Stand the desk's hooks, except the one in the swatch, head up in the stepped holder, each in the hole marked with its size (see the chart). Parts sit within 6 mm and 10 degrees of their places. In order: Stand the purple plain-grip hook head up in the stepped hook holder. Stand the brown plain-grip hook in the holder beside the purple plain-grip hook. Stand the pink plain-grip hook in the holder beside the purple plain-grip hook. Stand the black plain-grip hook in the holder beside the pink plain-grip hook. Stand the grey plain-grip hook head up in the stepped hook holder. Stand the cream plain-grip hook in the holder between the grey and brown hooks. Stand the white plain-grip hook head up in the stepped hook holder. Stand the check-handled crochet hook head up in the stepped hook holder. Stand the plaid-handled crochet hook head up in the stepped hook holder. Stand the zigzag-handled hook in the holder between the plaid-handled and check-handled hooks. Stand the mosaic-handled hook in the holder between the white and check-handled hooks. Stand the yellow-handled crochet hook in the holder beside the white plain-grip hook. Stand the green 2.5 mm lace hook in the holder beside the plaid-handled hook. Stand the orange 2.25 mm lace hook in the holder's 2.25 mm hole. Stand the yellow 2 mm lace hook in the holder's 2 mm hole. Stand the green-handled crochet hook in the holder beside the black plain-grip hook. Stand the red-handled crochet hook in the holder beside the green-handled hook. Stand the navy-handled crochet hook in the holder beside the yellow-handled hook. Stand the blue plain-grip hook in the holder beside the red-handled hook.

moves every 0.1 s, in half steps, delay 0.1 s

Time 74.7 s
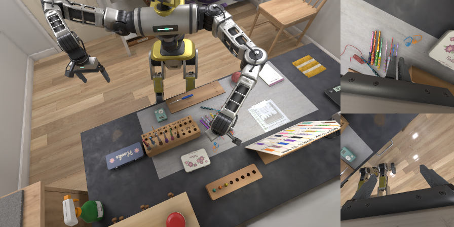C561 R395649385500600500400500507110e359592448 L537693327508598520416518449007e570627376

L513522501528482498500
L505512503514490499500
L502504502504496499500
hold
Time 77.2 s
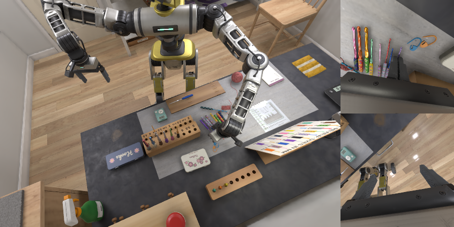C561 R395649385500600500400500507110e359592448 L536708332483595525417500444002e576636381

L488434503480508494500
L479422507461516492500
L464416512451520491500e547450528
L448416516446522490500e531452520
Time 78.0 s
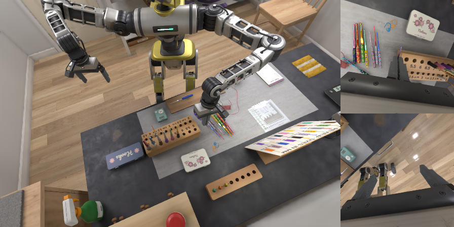C561 R395649385500600500400500507110e359592448 L520679336494596472406485468002e587621386

L404452512444524490500
L403460508444524490500
L406472503444522488500e422498456
L407484499444522488500e413504458
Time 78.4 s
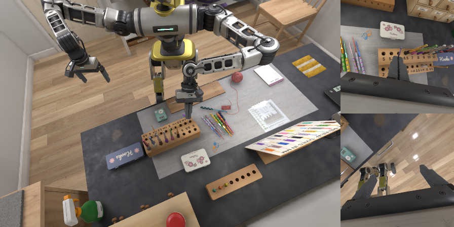C561 R395649385500600500400500507110e359592448 L500668338492577437402484492002e577619379

L412494491442524491500e416516466
Re500498500 L419504488444524490500e422526475
Re500498500 L431512485451520491500e432530483
L445518486459516493500e444528488
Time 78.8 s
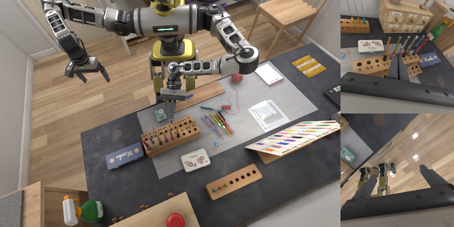C561 R395649385500600500400500507110e360592448 L484666337486551415401491512002e559621372

L469512491475510498500
hold
hold
hold
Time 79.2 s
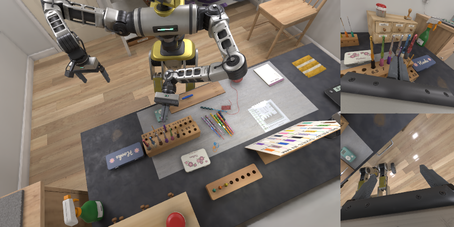C561 R395649385500600500400500507110e360592448 L474669335479530407402499522002e551626370

L500514500502502498500
L500526500
L500534500
L500534502
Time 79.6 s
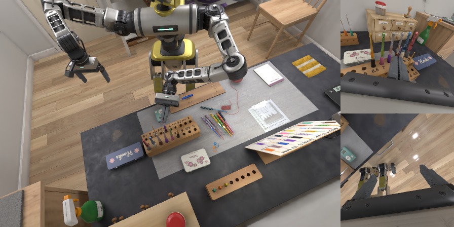C561 R395649385500600500400500507110e359592448 L474672335478531407403500523002e551627370

L500534502
L500532500e490512500
L500520500e494504499
L500506500
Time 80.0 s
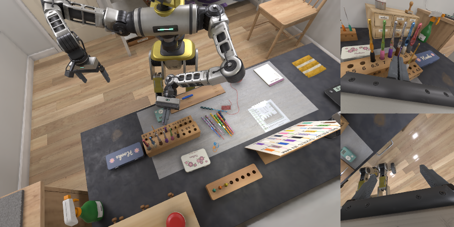C561 R395649385500600500400500507110e359592448 L474679335478531407403500523002e550631371

hold
hold
L500502500502500498510
L500502500502500498508
hold
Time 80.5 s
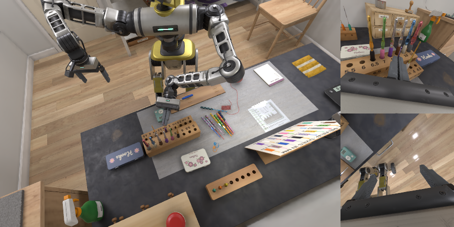C561 R395649385500600500400500507110e360592448 L474679335478530407403500523002e550631371

L500500500
L502496508
L507492523
L516488527511494502500
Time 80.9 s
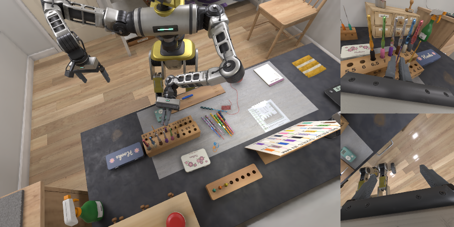C561 R395649385500600500400500507110e359592448 L475679336478531407403501523009e550631371

L529488518529484502500
L544490504543476500500e533472503
L561496496551474501500e545470508
L574502493554472502503e558472513
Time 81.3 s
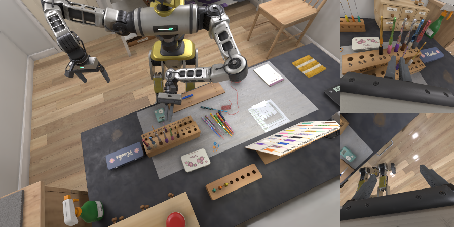C561 R395649385500600500400500507110e359592448 L481677340487547413401497513009e554629371

L588510488554472502503e570480521
L595516486554472502497e569482525
L601520485554472502500
L603526483554472502500
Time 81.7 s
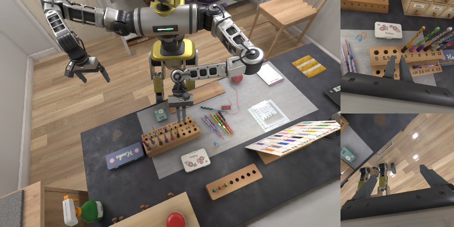C561 R395649385500600500400500507110e359592448 L498679337502577437401495491009e568624375

L604530480554472502500
L602534481553472500500
L596534482553472500500
L589536484554470502500
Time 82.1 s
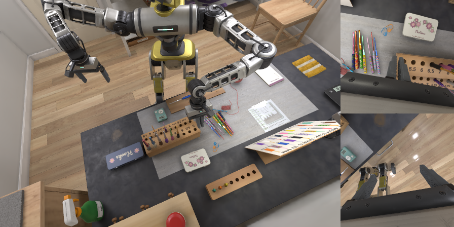C561 R395649385500600500400500507110e360592448 L520685333510596473405501470006e579624381

L579538486554470502500e481512490
L565538489553472500500
L550534493551474499500
L532530497545478500500
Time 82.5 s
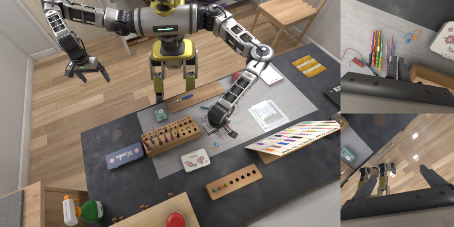C561 R395648385500600500400500507110e359592448 L537692330510598514413516453006e575627379

L518524500535480500500
L509516502523486501500
L502508502510494500500
hold
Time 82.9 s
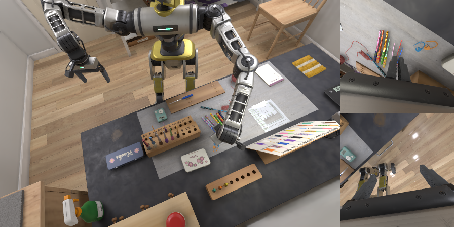C561 R395649385500600500400500507110e359592448 L542698330506591542420529448006e563633374

hold
hold
L497512507
L491524514500498498500
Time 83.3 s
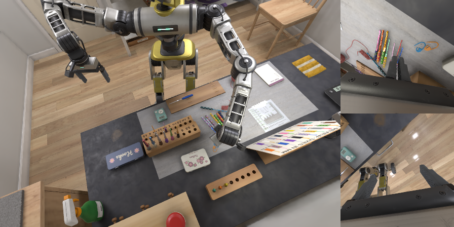C561 R395649385500600500400500507110e359592448 L542698330506590542420530448006e562633374

L490530519499498496500
L488530517
L488528519
L488528517
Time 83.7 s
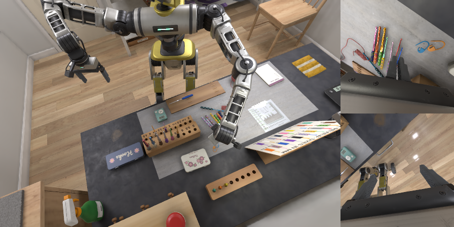C561 R395649385500600500400500507110e359592448 L540703334507591542421531447006e563636375

L489516507500504500500
L489506498498510502500
L493500495495510507500
L497502497491506514500
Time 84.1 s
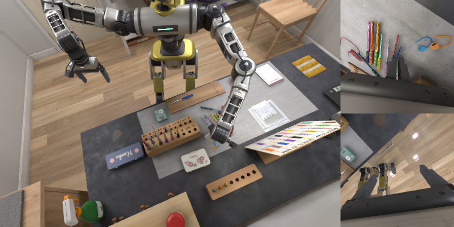C561 R395649385500600500400500507110e359592448 L537707335508591541419530450006e563637375

L500504500486504522500
L500504500485502526500e555496526
L500502500484500528500
L500500500485500526500
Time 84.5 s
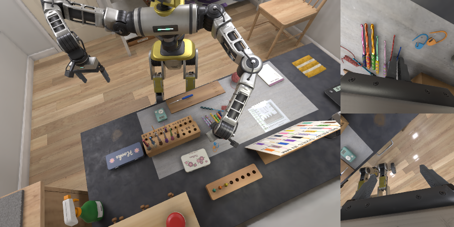C561 R395649385500600500400500507110e359592448 L537708335499594534415517451005e571637379

L500500500491500516500
L500500500497500505494
hold
L502496500
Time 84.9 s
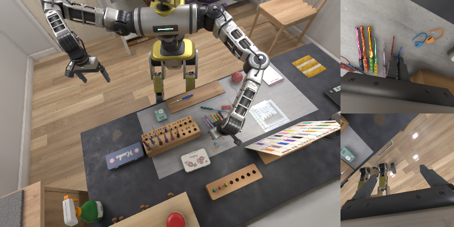C561 R395649385500600500400500507110e359592448 L537708335485595527413500450001e578638382

L500480500498500500500
L498460500492502500500
L493440504476508495500
L485426506459516493500
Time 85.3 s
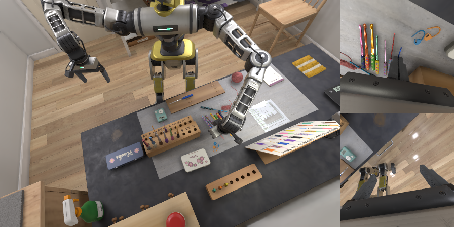C561 R395649385500600500400500507110e359592448 L537705335485596525413499450001e580636383

L472422511449520493500e548454530
L460422513447520492500
L448426514445520492500
L440432516445520492500
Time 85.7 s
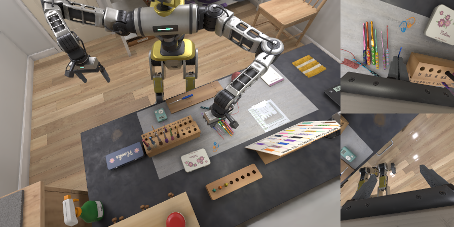C561 R395649385500600500400500507110e359592448 L531688337492599492407489464001e590627389

L434438515445520492500
L427444514447520492500
L423452513447520492500
L423462511444522490500
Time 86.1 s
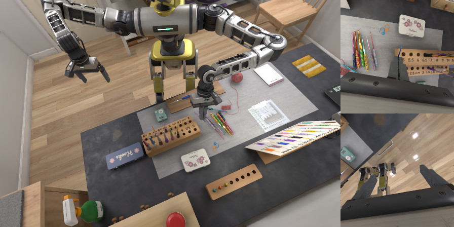C561 R395649385500600500400500507110e359592448 L518674340494588454403484484001e589623389

L424470507444522490500e446508461
L423478505445520492500e437512459
L426488498445520492500
L431498495445520492500
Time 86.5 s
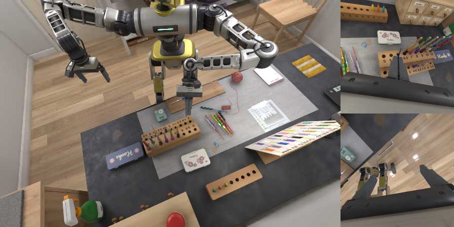C561 R395649385500600500400500507110e360592448 L501667342489564424401489504001e579625381

L442504491451518493500
L453510490460514495500e455526484
L474508494477508497500
L491502498
